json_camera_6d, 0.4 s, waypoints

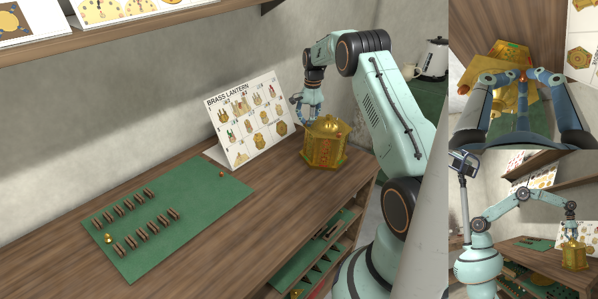R 329 -110 1217, 6 82 57, 1 -57 82, 11, tips 0 -14 146, 12 7 146, -12 6 146. Base. Camera 1587, -5 -82 -57
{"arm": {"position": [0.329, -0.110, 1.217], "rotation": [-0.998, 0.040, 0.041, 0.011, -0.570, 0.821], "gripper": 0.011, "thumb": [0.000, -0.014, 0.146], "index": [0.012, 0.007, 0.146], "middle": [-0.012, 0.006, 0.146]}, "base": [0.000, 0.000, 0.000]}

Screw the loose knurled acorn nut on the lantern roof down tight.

{"arm": {"position": [0.330, -0.111, 1.216], "rotation": [-0.579, -0.440, 0.687, 0.813, -0.370, 0.449], "gripper": 0.000, "thumb": [0.000, 0.003, 0.137], "index": [-0.009, -0.005, 0.132], "middle": [0.009, -0.006, 0.133]}, "base": [0.000, 0.000, 0.000]}
